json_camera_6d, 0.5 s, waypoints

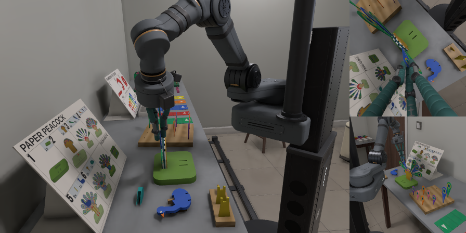R -48 53 732, 3 76 65, 100 -6 3, 11. Base. Camera 476, -4 -95 -32
{"arm": {"position": [-0.048, 0.053, 0.732], "rotation": [-0.062, -0.643, 0.763, 0.998, -0.060, 0.031], "gripper": 0.011}, "base": [0.000, 0.000, 0.000]}

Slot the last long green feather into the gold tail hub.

{"arm": {"position": [-0.049, 0.040, 0.721], "rotation": [-0.062, -0.643, 0.763, 0.998, -0.060, 0.031], "gripper": 0.017}, "base": [0.000, 0.000, 0.000]}
